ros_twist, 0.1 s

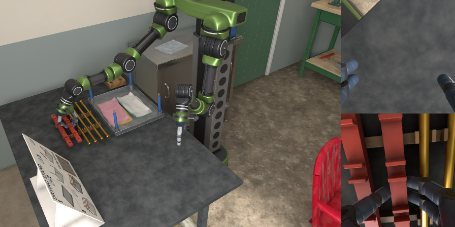R 827 -103 835, 0 0 -100, -100 2 0, 16, tips 0 -16 144, 12 17 147, -12 17 146. L 404 374 887, 0 0 -100, 71 71 0, 113, tips 0 66 146, 12 -64 146, -12 -64 147. Base. Camera 1122 1303 1918, -46 -65 -61, -82 58 0

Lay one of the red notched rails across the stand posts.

right_twist: {linear: {x: -0.003, y: 0.002, z: 0.044}, angular: {x: 0.00, y: 0.00, z: 0.00}}
right_gripper: {position: 0.001}
right_thumb: {thumb_x: 0.000, thumb_y: 0.000, thumb_z: 0.000}
right_index: {index_x: 0.000, index_y: 0.000, index_z: 0.000}
right_middle: {middle_x: 0.000, middle_y: 0.000, middle_z: 0.000}
left_twist: {linear: {x: 0.000, y: 0.000, z: 0.000}, angular: {x: 0.00, y: 0.00, z: 0.00}}
left_gripper: {position: 0.113}
left_thumb: {thumb_x: 0.000, thumb_y: 0.000, thumb_z: 0.000}
left_index: {index_x: 0.000, index_y: 0.000, index_z: 0.000}
left_middle: {middle_x: 0.000, middle_y: 0.000, middle_z: 0.000}
cmd_vel: {linear: {x: 0.000, y: 0.000}, angular: {z: 0.00}}
